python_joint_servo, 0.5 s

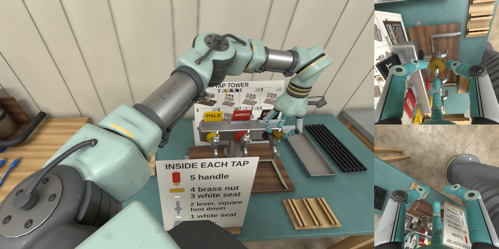R joints 120 54 -98 119 -107 118 63, 396 -260 369, 0 0 -100, -79 62 0, 35, tips 0 -25 147, 22 13 147, -22 13 146. L joints 101 17 -111 59 -101 97 -98, 632 151 235, 0 0 -100, -29 -96 0, 43, tips 0 30 146, 25 -15 146, -26 -15 146. Torso joints 388. Base. Head 45 42. Camera 86 58 669, 52 53 -67, 71 -71 0
right.servo_j([2.096, 0.951, -1.709, 2.081, -1.865, 2.058, 1.099])
right.gripper.move(0.035)
right.move_thumb(0.000, -0.025, 0.147)
right.move_index(0.022, 0.013, 0.147)
right.move_middle(-0.022, 0.013, 0.146)
left.servo_j([1.767, 0.303, -1.943, 1.031, -1.760, 1.686, -1.711])
left.gripper.move(0.043)
left.move_thumb(0.000, 0.030, 0.146)
left.move_index(0.025, -0.015, 0.146)
left.move_middle(-0.026, -0.015, 0.146)
torso.move(0.388)
base.move(0.000, 0.000, 0.000)
head.move(0.784, 0.732)

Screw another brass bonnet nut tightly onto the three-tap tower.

right.servo_j([2.095, 0.950, -1.709, 2.082, -1.865, 2.058, 1.101])
right.move_thumb(0.000, -0.026, 0.147)
right.move_middle(-0.023, 0.013, 0.147)
left.servo_j([1.893, 0.528, -1.918, 1.342, -1.807, 1.761, -1.416])
left.gripper.move(0.047)
left.move_thumb(0.000, 0.032, 0.146)
left.move_index(0.027, -0.016, 0.146)
left.move_middle(-0.027, -0.016, 0.146)
